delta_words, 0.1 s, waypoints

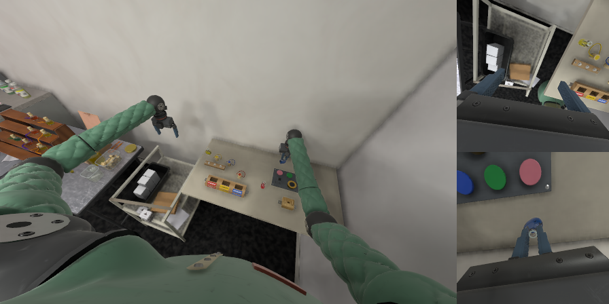R 395 842 667, 0 100 0, -98 0 22, 17. L -375 644 702, 0 100 0, 97 0 -22, 110. Base. Camera 905, 0 76 65, 100 0 0

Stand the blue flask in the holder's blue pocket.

R left 10 up 39 near 10 tipaway 0 close 17 L right 0 tipaway 0 B500500500
